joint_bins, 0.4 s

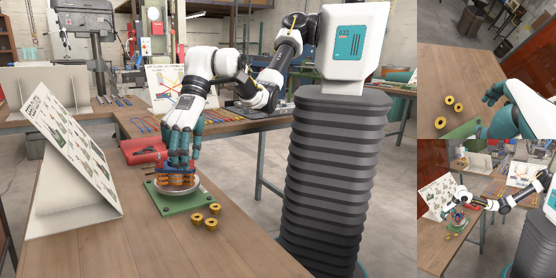R joints 46 9 73 9 -82 -2, 649 -301 138, -1 1 -100, 100 0 -1, 44, tips 15 18 124, 24 77 126, 6 77 125, -10 40 66, -21 39 60. Torso joints 397. Base. Camera 1135 -44 373, -87 -38 -33, -40 92 1

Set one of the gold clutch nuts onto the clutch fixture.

131 115 74 123 179 116 76 128 134 127 128 124 127 128 123 127 128 128 128 128 128 127 128 128 128 128
